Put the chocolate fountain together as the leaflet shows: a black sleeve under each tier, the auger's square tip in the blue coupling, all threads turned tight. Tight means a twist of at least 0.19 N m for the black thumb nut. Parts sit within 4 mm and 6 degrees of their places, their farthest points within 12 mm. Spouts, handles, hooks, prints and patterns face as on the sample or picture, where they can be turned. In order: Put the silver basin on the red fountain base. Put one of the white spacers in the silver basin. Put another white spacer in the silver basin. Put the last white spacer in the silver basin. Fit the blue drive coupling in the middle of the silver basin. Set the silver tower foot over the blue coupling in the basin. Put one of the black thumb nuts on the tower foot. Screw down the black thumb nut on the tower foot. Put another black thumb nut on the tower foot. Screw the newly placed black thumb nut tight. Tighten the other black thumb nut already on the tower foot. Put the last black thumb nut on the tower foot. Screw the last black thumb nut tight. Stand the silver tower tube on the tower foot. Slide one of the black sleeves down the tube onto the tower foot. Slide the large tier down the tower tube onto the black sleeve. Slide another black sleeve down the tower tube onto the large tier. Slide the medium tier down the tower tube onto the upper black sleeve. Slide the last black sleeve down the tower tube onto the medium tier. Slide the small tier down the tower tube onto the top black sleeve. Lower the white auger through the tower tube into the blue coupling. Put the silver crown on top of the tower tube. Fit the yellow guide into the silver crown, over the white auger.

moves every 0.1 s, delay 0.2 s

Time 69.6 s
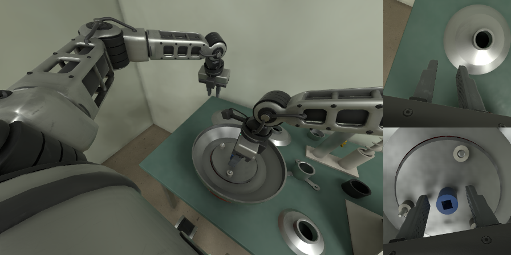C545 R537596305488599507549500587064e591513255 L526578376514594531591500458027e451521333 E535545

R502490500
R504480499
R507473498501503501500
R512472497501506501500
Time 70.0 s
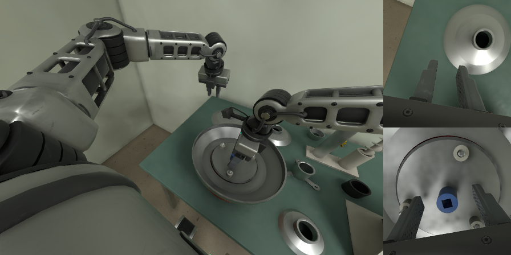C545 R537594305488599506549501587068e591513255 L526578376514594531591500458027e451521333 E535545

R521475497502512502500e515483479
R529480496503518504500e521485473
R538481495504523505500
R544480495505527506500
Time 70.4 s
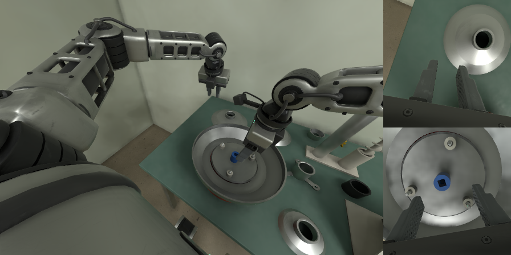C545 R542583304487599509557500582068e595506248 L526578376515594531591500458027e451521333 E535545

R547484495506529505500
R548490495507530504500
R548499495507529503500
R549509494507529502500e513499468
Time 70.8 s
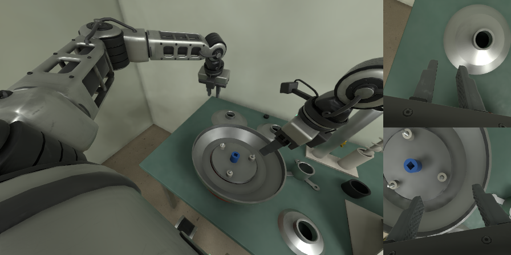C545 R560576302485596522584500554068e607502232 L526579376514594531591500458027e451521334 E535545

R550520494508529502500e512505473
R549527494508529501500e516520476
R548532494508528500500e518533479
R546533495507527499500e514532485
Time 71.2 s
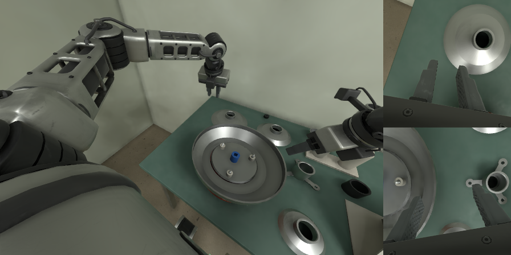C545 R582578300495592538599500514068e613502218 L526579376515594531591500458027e451521334 E535545

R537533498506521498500e509527493
R528532502504515498500e506528500
R517528505502509499500
R509522505
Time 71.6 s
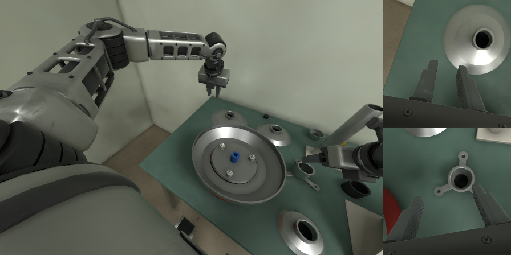C545 R600593298511588546597500476068e619515211 L526579376515594531591500458027e451521334 E535545

R503512504501501500500
hold
hold
hold
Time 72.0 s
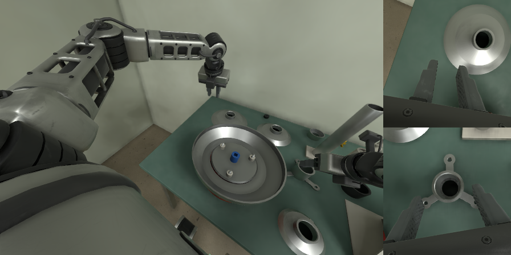C545 R605602300516587547595500468068e620523213 L526579376514594531591500458027e451521333 E535545

hold
hold
R499499500
hold
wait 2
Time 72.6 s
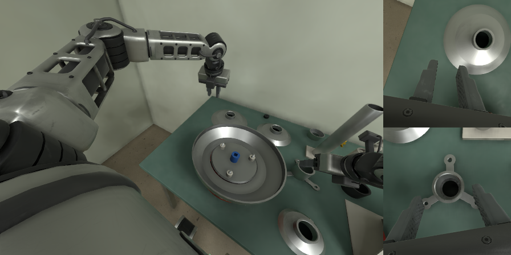C545 R605602300516587547595500468068e620523213 L526579376514594531591500458027e451521333 E535545

R501510503
R503520507500500499500
R504525509
R504524510
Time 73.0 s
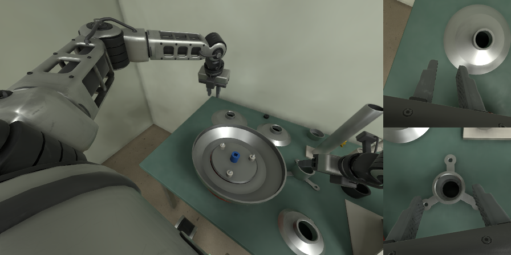C545 R605605301516587547595500468068e620523214 L526579376515594531591500458027e451521334 E535545

R503521509
R503517507
R502509504
hold
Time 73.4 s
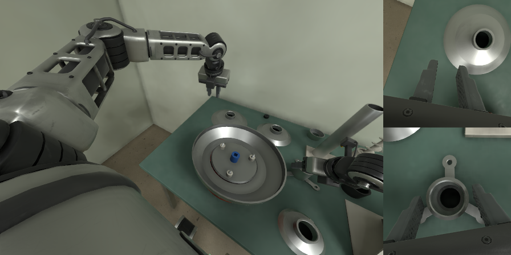C545 R607614305516587547595500468068e619529220 L526579376514594531591500458027e451521333 E535545

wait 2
R500500500500500500460
R500500500500500500460
R500500500500500500460
R500500500500500500490
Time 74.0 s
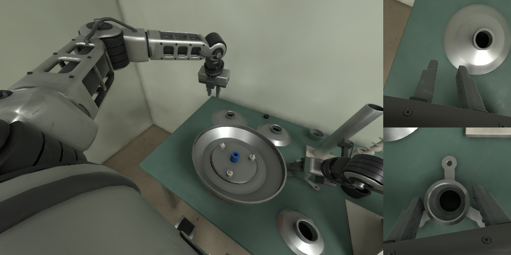C545 R607616305516587547595499468066e619531221 L526579376514594531591500458027e451521333 E535545

R500494500500500500490e500493500 Le500500500
R500482500500500500490e501487496
R499466501e501480493
R499453500e501474489
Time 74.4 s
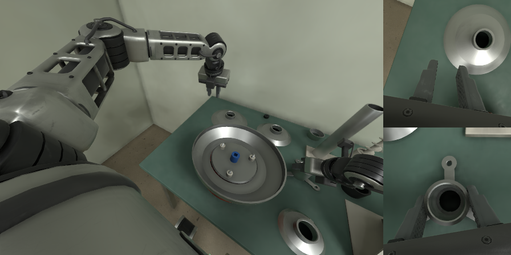C545 R607615305516587547595499468053e618530221 L526579376514594531591500458027e451521333 E535545

R499445500e500472488
R499441500e499472487
R493447500500497500500e498476489
R483457501500493500500e497481493
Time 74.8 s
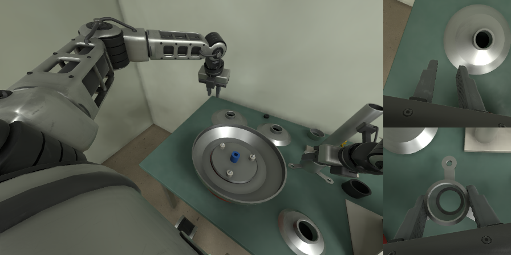C545 R607597305516587547595499468053e619520217 L526578376514594531591500458027e451521333 E535545

R469469502500486500500e496486500
R453479502500480500500e496490504
R442488502501475500500e495493511
R436495502500472500500
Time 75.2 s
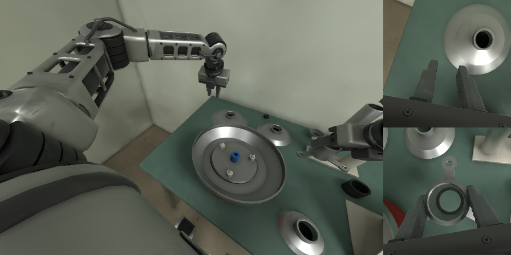C545 R600578305511587548598499479053e618511214 L526579376514594531591500458027e451521333 E535545

R433499501500471500500
R433501500500471500500
R434500500500471500500
R435499500500472501500e485500531
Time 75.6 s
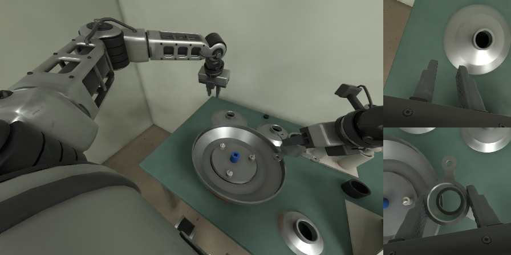C545 R573576306492587549598499518053e615510220 L526579376514594531591500458027e451521333 E535545

R442500500500475501500e483499530
R453503500500479500500e486504526
R468507500500486500500e490507519
R482513499500492500500
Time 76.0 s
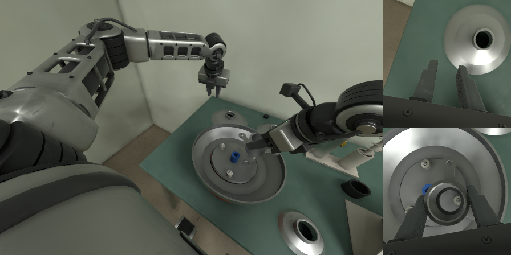C545 R546576306473587541583499556053e609510233 L526579376514594531591500458027e451521333 E535545

R493513499
R499506500501499501500
R500501500
R500499500500500500500
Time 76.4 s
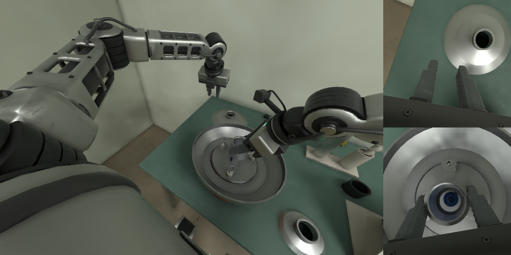C545 R536580306467587537574499568053e606513239 L526578376514594531591500458027e451521333 E535545

R500499500
hold
R501502500
R501507500
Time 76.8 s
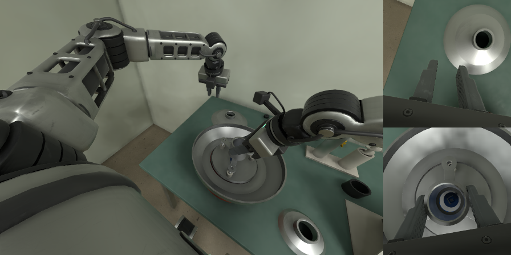C545 R536581306467587537573499568053e606513239 L526578376515594531591500458027e451521333 E535545

R501510501
R500511501
R500510500
R500510499
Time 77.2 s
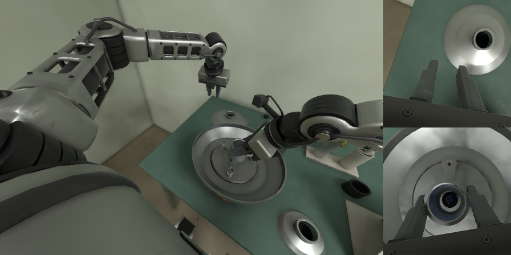C545 R536584306467587537573499568053e606515240 L526578376514594531591500458027e451521333 E535545

R500507499
R500503500
hold
hold
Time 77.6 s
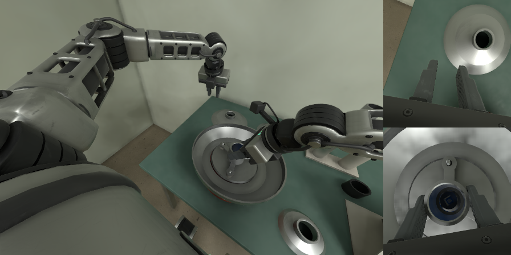C545 R536588306466587537573499568053e606517241 L526578376514594531591500458027e451521333 E535545

R500502500500500500510
hold
hold
R500500500
R502495498
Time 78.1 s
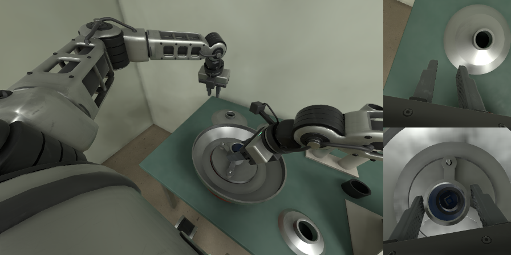C545 R536588306466587537573500568063e606517241 L526578376514594531591500458027e451521334 E535545

R506485494
R511477489
R516474484500501499500
R522480479499503499500e513484470
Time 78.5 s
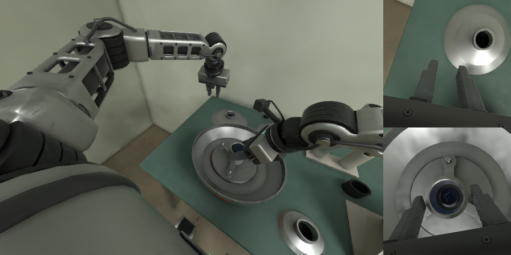C545 R538584304466587537573499568063e607516239 L526578376514594531591500458027e451521333 E535545

R529491473498506499500e515490465
R536501468498508499500e518499457
R542506463497509498500e519505450
R546508460497509498500e515507445
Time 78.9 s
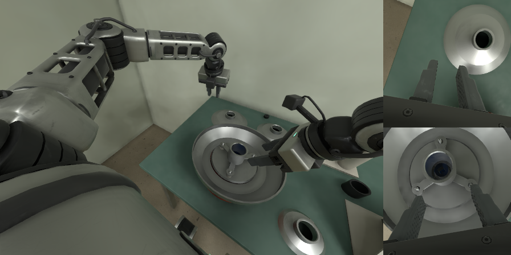C545 R549578294470588538577499563063e613511226 L526579376515594531591500458027e451521333 E535545

R547508459497509498500
R547508459496510498500
R547508459496510498500
R547508459496510498500
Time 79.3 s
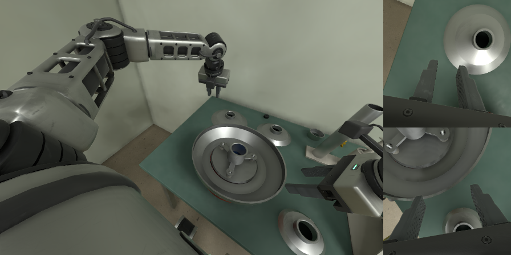C545 R568581277477590538585500552063e620514202 L526579376515594531591500458027e451521334 E535545

R547508458496510498500
R547508459496510498500
R547509459496510498500
R547508458496510498500
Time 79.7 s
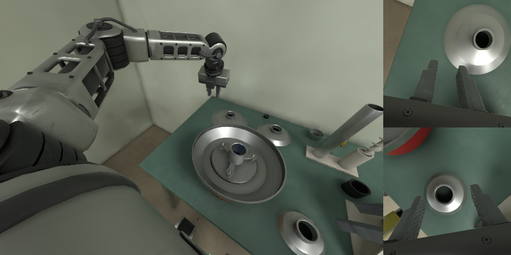C545 R588584260485592536592500539063e619523175 L526579376515594531591500458027e451521334 E535545

R548508458496510498500
R548508458496510498500e474524466
R548508458496510499500e476522473
R548508458496510499500e479516479
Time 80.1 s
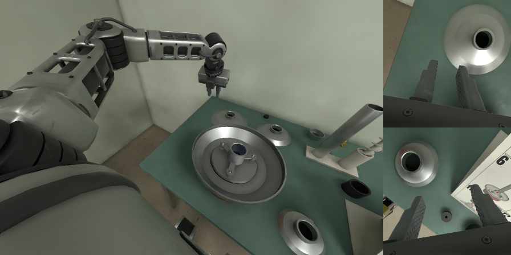C545 R608587242492594533597500525063e609534154 L526579376515594531591500458027e451521334 E535545

R548508458496510499500e483511485
R548508458495510499500e487509489
R548507458496510499500e491506493
R547507458496510499500e494503495
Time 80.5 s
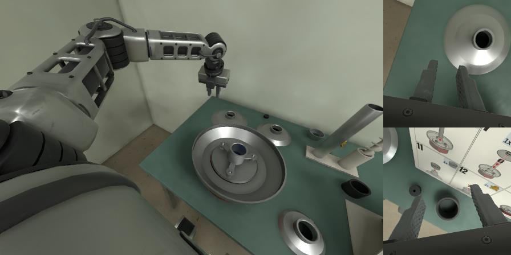C545 R628591224497596529599500510063e599542143 L526578376515594531591500458027e451521334 E535545

R546508457496511500500e498500498
R547507458496511500500e503497502
R547507458496510500500e506497505
R547507459496510499500e510494508
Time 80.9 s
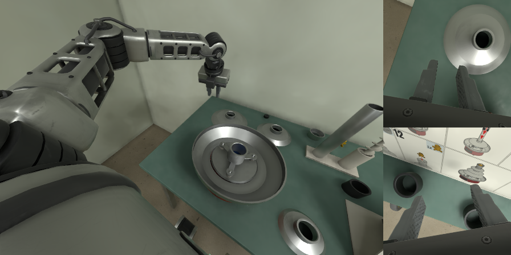C545 R647594206501597524600500495063e596543141 L526578376515594531591500458027e451521333 E535545

R547507458496510500500e513491511
R546507458496510500500e517490515
R546508459496510500500
R541511465496509500500
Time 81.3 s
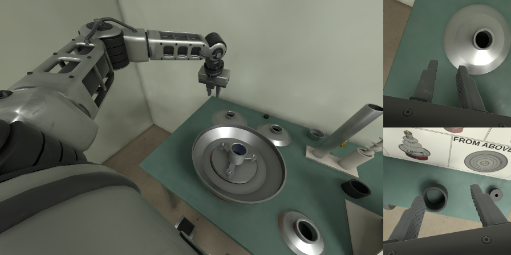C545 R667597188503598519598501480063e600542144 L526579376515594531591500458027e451521334 E535545

R533515473497507500500
R524519483498504499500
R514521492498502499500
R507517498
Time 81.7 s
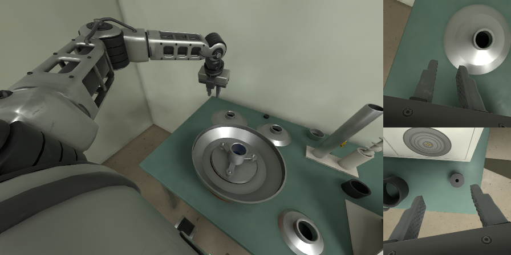C545 R682603174504599515595501469063e609535154 L526579376514594531591500458027e451521334 E535545

R503508500
hold
hold
R501507502500495499477
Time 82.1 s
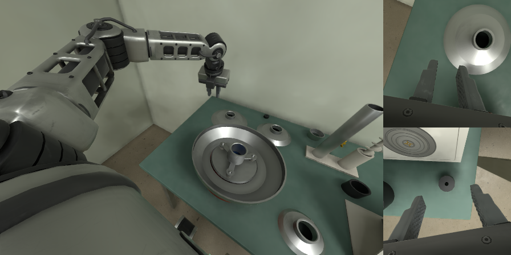C545 R685609173504599513595500468063e614533161 L526579376514594531591500458027e451521333 E535545

R501514503500489500500
R501521504500486500500
R501524505500486500500
R500524504500491500500e506517517
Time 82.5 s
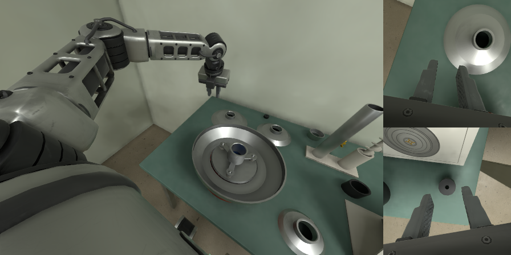C545 R685612174503599514598500478040e615533164 L526579376514594531591500458027e451521334 E535545

R500520504500496500500e503518510
R500512500e501510506
R500504500
hold
